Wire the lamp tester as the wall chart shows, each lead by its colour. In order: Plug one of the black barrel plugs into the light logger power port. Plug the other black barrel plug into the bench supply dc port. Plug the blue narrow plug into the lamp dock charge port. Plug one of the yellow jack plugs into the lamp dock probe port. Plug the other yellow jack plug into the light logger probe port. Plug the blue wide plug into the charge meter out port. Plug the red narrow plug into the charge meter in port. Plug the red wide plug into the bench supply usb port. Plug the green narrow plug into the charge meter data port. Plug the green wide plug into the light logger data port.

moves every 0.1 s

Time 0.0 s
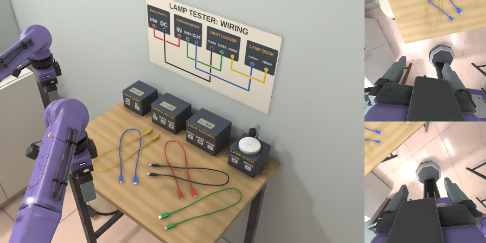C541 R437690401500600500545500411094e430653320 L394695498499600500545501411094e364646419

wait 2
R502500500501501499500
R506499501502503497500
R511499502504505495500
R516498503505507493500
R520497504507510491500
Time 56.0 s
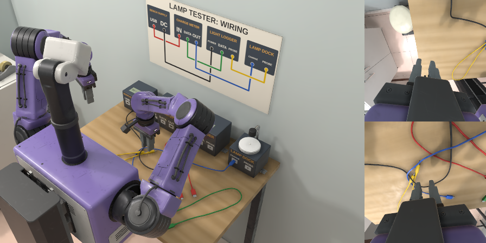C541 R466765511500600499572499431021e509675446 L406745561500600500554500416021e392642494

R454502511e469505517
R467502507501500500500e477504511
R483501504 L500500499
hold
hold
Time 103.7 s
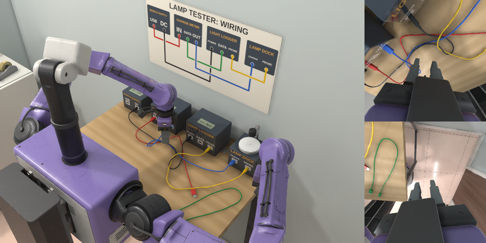C541 R564745426500600500592500460026e536709349 L487763516501600500488500401030e409674528

R500500500 L528504444499548500500e532514492
L528504444499548500500e534516490
L528504444500547500500e535517487
L529503444500545499500e536517484
L529504444500543499500e536518481
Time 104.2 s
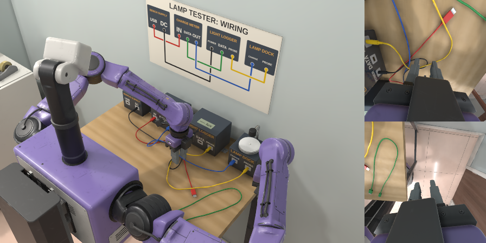C541 R564745426500600500592500460026e536709349 L500764490500600500423500436030e425681522

L528504444500539499500e536518477
L527504446500535500500e535519474
L524503453500528500500
L519502462499521499500
L511502477499511499500
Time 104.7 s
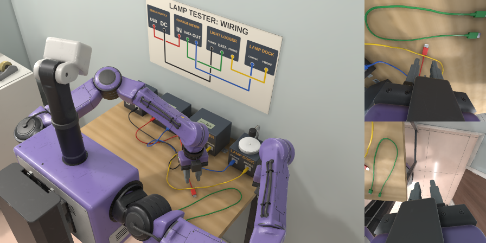C541 R564745426500600500592500460026e536709349 L510766467499600500402499479030e440689510

hold
L501500500
hold
L500500501500500500500
L500500500
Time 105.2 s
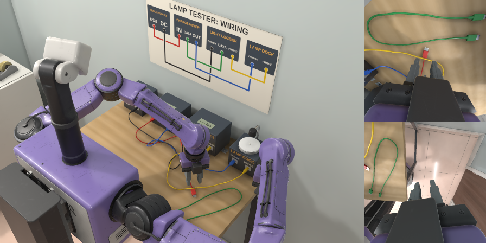C541 R564745426500600500592500460026e536709349 L511766466500600500402500481030e441689509

L500501499500500500493
L500510496
L501521493
L502529491
L502530492501500500500e508518495
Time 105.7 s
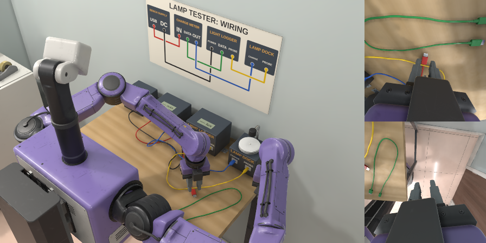C541 R564745426500600500592500460026e536709349 L511774464499600500402499481023e443692507

L501526495e506516497
L500521498
L500512500500500499500
L499505501
L498501504
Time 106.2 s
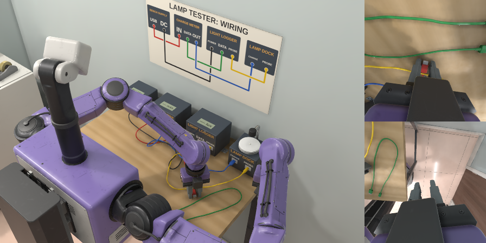C541 R564745426500600500592500460026e536709349 L511781463500600500402500481023e445697506

L498500508
L497500512
L497499513
L498497509
L499496504
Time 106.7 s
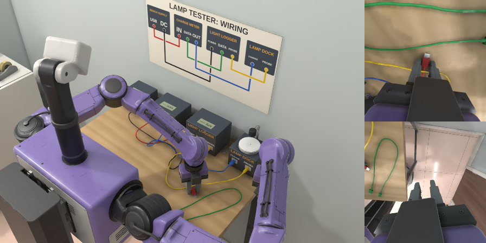C541 R564745426500600500592500460026e536709349 L510780468500600500402500481023e443696509

hold
L500498499
hold
L500499500500500500491
hold
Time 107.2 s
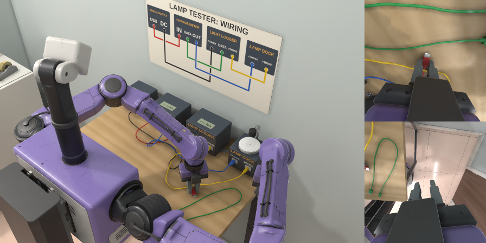C541 R564745426500600500592500460026e536709349 L511780467500600500402500481016e443696509

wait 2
L500502500
L500506500
L500507500
hold
L500504500500500500492
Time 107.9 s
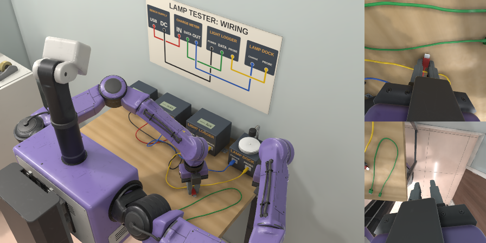C541 R564745426500600500592500460026e536709349 L511781467500600500402500481016e443696509

L500502500500500500492
L500502500500500500492
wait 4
L499490493
L496479486
L485468480e493478500
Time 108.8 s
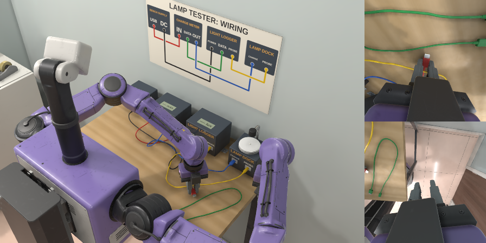C541 R564745426500600500592500460026e536709349 L510776464501600500402501481015e443694508

L470466481e486473507
L454472488e477471516
L442482499500498501500e469472522
L437490510499491501500e462474526
L438493520499484502500e456475527
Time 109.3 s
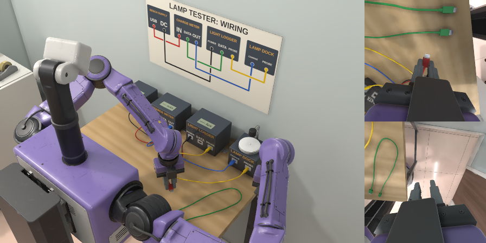C541 R564745426500600500592500460026e536709349 L487766463502600500403502474015e432681516

L442493530499478502500e451476526
L446495537500474502500e447480524
L450496543500471501500e443483522
L453497546500469501500e440487519
L456497550500467501500e437490516
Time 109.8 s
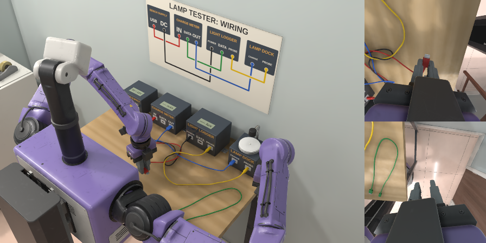C541 R564745426500600500592500460026e536709349 L464764482501600499423501436015e407672528

L458498552500466501500e436495512
L462498554500464501500e437499508
L465498556500464501500e440503505
L469499558500463501500e445506501
L473500560501463501500e451508499
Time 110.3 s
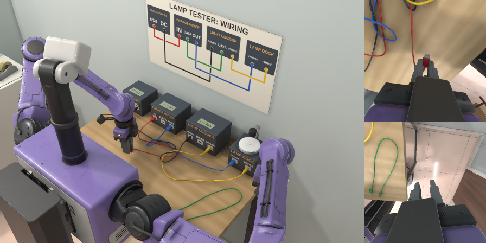C541 R564745426500600500592500460026e536709349 L449763508502600499470499405015e378672532

L476500562501462501500e459509497
L479500563501462501500e466509497
L481500565501463501500
L481501565501464501500
L481501565501466500500
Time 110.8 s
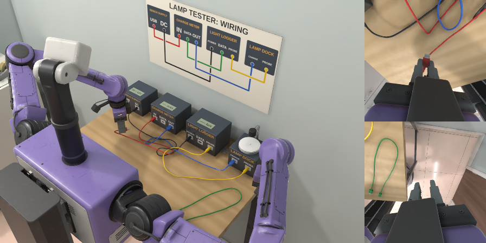C541 R564745426500600500592500460026e536709349 L440763537501600500527500404015e363676532

L481501565501467500500e489508500
L481501565501468500500e494508502
L481502565501470501500e500506503
L482503565501473501500e505506505
L484505563501477500500
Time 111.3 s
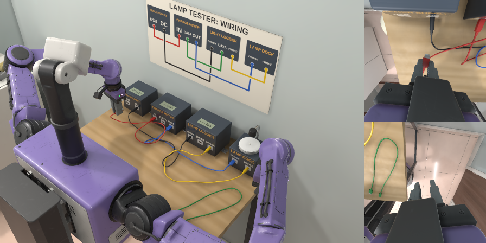C541 R564745426500600500592500460026e536709349 L433764566501600501568500426015e360680532

L492514554501484500500
L500523542501491500500
L507523529
L509517520501498500500
L506508511
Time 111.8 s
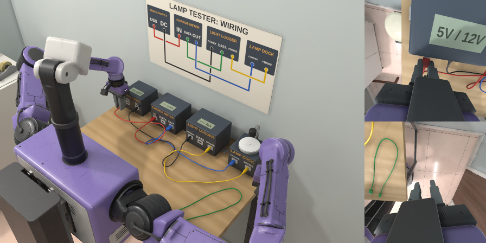C541 R564745426500600500592500460026e536709349 L435772582501600501576500435015e370683537

L503503505
hold
hold
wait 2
L501501503
L503501506
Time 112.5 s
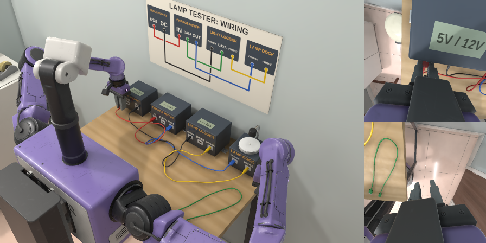C541 R564745426500600500592500460026e536709349 L435772583501600501576500435015e372684537

L504500508
L505500507
L506500508
L507501508
L508501510
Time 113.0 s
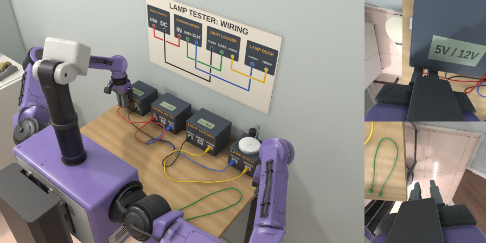C541 R564745426500600500592500460026e536709349 L437772585501600501576500435015e376685538

L508501511
L508501510
R501501501
L506501507502500499500
hold
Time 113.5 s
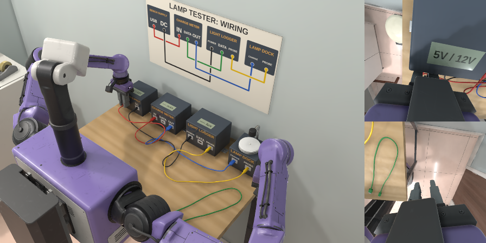C541 R563745425500600500592500460026e536709349 L438772586500600500576500435015e378685539

hold
L502501503
L499501499
L499501498
R501500502 L498501498e493502500
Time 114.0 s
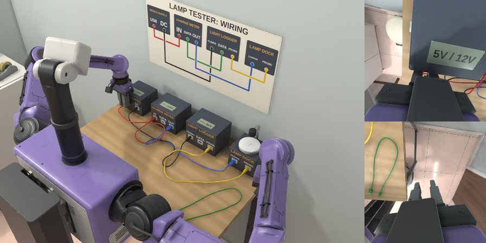C541 R564745426500600500592500460026e536709349 L438772586501600502576501435015e376684538

hold
hold
R500500500 L499501498
L499501498499500500512
hold
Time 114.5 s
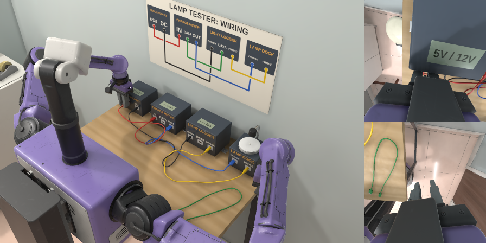C541 R564745426500600500592500460026e536709349 L438772586501600502576500435027e375685538

L499500499
hold
L500497500
L498484496
L494470490500502500500
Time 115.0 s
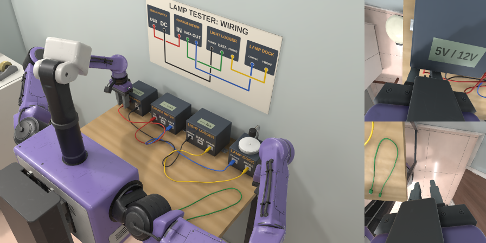C541 R564745426500600500592500460026e536709349 L437770586501600501576500435027e374684538

L484461479500507500500
L475462469500512501500e456489483
L467468460499517501500e447498481
L465476457498519501500e445508480
L468483460498517501500e452513481
